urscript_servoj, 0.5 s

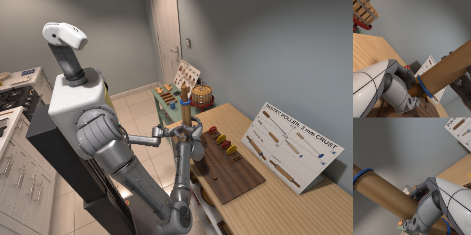R joints 16 35 -52 114 68 -5 56, 502 38 1065, -17 99 0, 99 17 0, 48, tips 13 17 134, 26 81 135, 7 81 135, -11 46 61. L joints -11 6 -23 82 -35 26 124, 501 50 926, 31 -95 0, -95 -31 -2, 24, tips 15 -27 134, 26 -68 135, 7 -68 135, -11 -68 132. Torso joints 907. Base. Camera 165 -694 1752, 27 73 -63, 90 -42 -10
servoj([0.2841, 0.6182, -0.8991, 1.9959, 1.1911, -0.0819, 0.9808]) # right
rq_move(137) # right
set_thumb([0.013, 0.017, 0.134]) # right
set_index([0.026, 0.081, 0.135]) # right
set_middle([0.007, 0.081, 0.135]) # right
set_ring([-0.011, 0.046, 0.061]) # right
servoj([-0.1945, 0.1052, -0.3989, 1.4295, -0.6180, 0.4565, 2.1569]) # left
rq_move(195) # left
set_thumb([0.015, -0.027, 0.134]) # left
set_index([0.026, -0.068, 0.135]) # left
set_middle([0.007, -0.068, 0.135]) # left
set_ring([-0.011, -0.068, 0.132]) # left
set_torso([0.907])
set_base([0.000, 0.000, 0.0000])

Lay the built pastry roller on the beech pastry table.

servoj([0.2820, 0.6138, -0.8957, 1.9953, 1.1875, -0.0856, 0.9810]) # right
rq_move(174) # right
set_thumb([0.016, 0.053, 0.124]) # right
set_index([0.024, 0.064, 0.132]) # right
set_middle([0.006, 0.065, 0.130]) # right
set_ring([-0.011, 0.046, 0.060]) # right
servoj([-0.1945, 0.1031, -0.3971, 1.4248, -0.6173, 0.4596, 2.1523]) # left
rq_move(192) # left
set_thumb([0.015, -0.026, 0.134]) # left
set_middle([0.007, -0.069, 0.135]) # left
set_ring([-0.011, -0.069, 0.132]) # left
